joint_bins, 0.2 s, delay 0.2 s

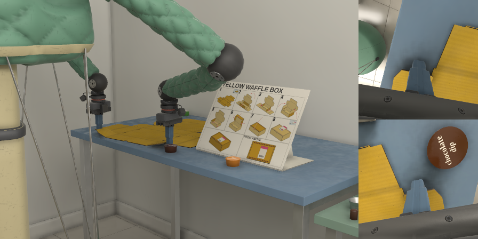R joints 54 16 -100 96 51 -76 -24, 545 123 25, 0 0 -100, -92 -38 0, 0. L joints 39 80 -96 116 48 -47 -14, 382 515 26, 0 1 -100, 92 39 0, 0. Torso joints 931. Base. Camera -364 -1690 509, 46 87 -19, 88 -47 -1

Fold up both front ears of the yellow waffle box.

130 124 130 132 130 122 132 1 131 129 131 135 130 120 130 0 128 128 128 128
